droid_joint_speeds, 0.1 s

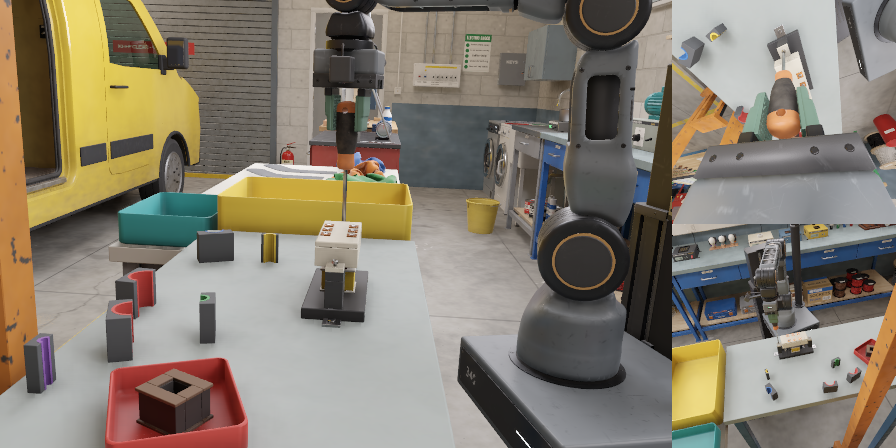R joints 28 -5 96 0 90 88, 363 -161 248, 0 1 -100, -90 44 1, 31. Torso joints 375. Base. Camera 535 723 298, -17 -96 -22, -98 17 4

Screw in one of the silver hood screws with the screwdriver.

[-0.02, 0.01, 0.00, -0.02, 0.02, 2.09, 1.00, 0.000, 0.000, 0.000, 0.00]
